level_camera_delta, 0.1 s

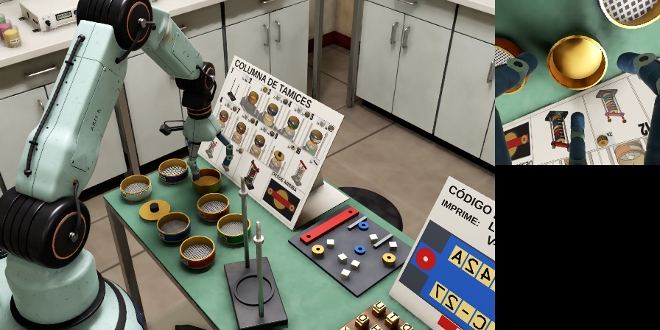R -140 845 1162, 1 100 0, 38 0 92, 89, tips 0 -53 146, 46 26 147, -46 26 147. Base. Camera 922, -2 59 81, 100 4 0

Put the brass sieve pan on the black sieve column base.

R500500500501500501501t500500500i500501500m500501500 B500500500
